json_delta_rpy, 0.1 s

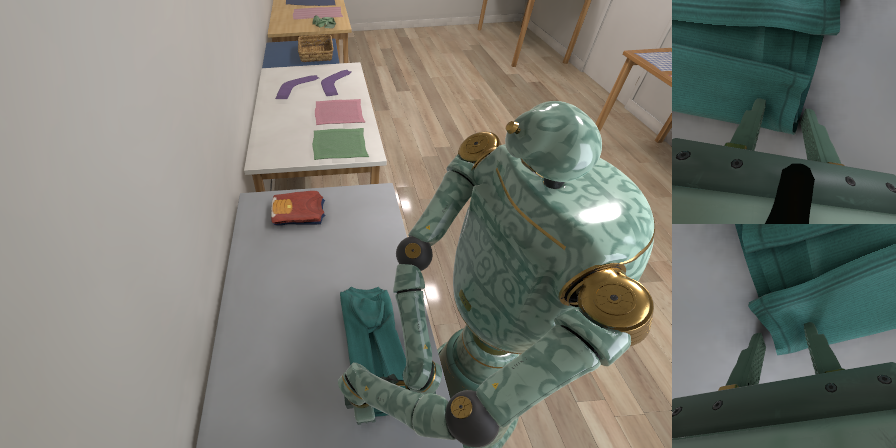R 317 141 16, -1 -5 -100, -10 -99 5, 45. L 445 123 16, -14 -6 -99, 11 99 -8, 42. Base. Camera 575 518 1135, -13 -70 -70, -98 21 -4

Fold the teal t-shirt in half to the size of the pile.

{"right": {"position": {"x": -0.1, "y": -1.4, "z": -0.1}, "grip": 0.28}, "left": {"position": {"x": -0.2, "y": -1.5, "z": 0.0}, "rotation": {"roll": -0.4, "pitch": -0.3, "yaw": 0.0}, "grip": 0.27}}
